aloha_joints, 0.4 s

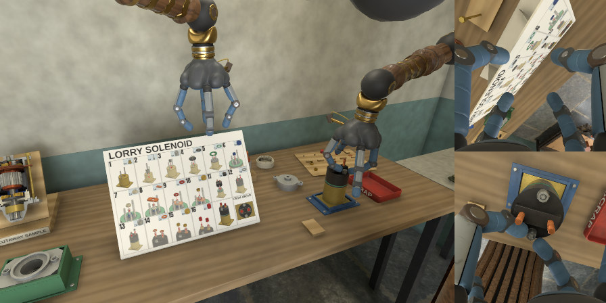R joints 37 74 -120 137 -129 78 48, 379 -27 139, 7 13 -99, -50 -85 -15, 17, tips 0 -18 163, 137 0 165, 0 19 163, -141 0 162. L joints 78 98 -99 129 -90 78 -49, 505 384 319, 0 0 -100, -17 -99 0, 83, tips 0 51 179, 52 0 179, 0 -51 178, -52 0 179. Torso joints 457. Base. Camera -191 553 569, 86 -28 -43, -32 -95 -3
[1.366, 1.705, -1.727, 2.257, -1.569, 1.366, -0.858, 0.43, 0.000, 0.051, 0.179, 0.052, 0.000, 0.179, 0.000, -0.051, 0.178, -0.052, 0.000, 0.179, 0.638, 1.287, -2.089, 2.399, -2.257, 1.354, 0.846, 0.09, 0.000, -0.018, 0.163, 0.137, 0.000, 0.165, 0.000, 0.019, 0.163, -0.141, 0.000, 0.162, 0.457, 0.000, 0.000, 0.000]

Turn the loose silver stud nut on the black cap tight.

[1.367, 1.705, -1.725, 2.256, -1.566, 1.366, -0.860, 0.43, 0.000, 0.051, 0.179, 0.051, 0.000, 0.179, 0.000, -0.051, 0.178, -0.052, 0.000, 0.179, 0.528, 1.385, -2.087, 2.345, -2.109, 1.310, 0.525, 0.09, 0.000, -0.018, 0.163, 0.145, 0.000, 0.158, 0.000, 0.018, 0.163, -0.145, 0.000, 0.158, 0.455, 0.000, 0.000, 0.000]
